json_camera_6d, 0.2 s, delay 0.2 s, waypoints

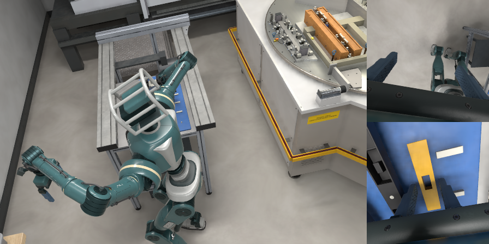R -91 -150 2252, 14 67 73, 98 -22 1, 41. L -521 264 1378, 14 67 73, 12 -74 66, 110. Base. Camera 1560, -14 -67 -73
{"right": {"position": [-0.091, -0.150, 2.252], "rotation": [-0.161, -0.709, 0.687, 0.976, -0.216, 0.006], "gripper": 0.041}, "left": {"position": [-0.521, 0.264, 1.378], "rotation": [-0.983, -0.001, 0.183, 0.123, -0.743, 0.658], "gripper": 0.110}, "base": [0.000, 0.000, 0.000]}

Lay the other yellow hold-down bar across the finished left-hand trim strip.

{"right": {"position": [-0.091, -0.149, 2.254], "rotation": [-0.161, -0.709, 0.686, 0.976, -0.217, 0.005], "gripper": 0.018}, "left": {"position": [-0.521, 0.265, 1.378], "rotation": [-0.983, -0.001, 0.183, 0.123, -0.743, 0.658], "gripper": 0.110}, "base": [0.000, 0.000, 0.000]}
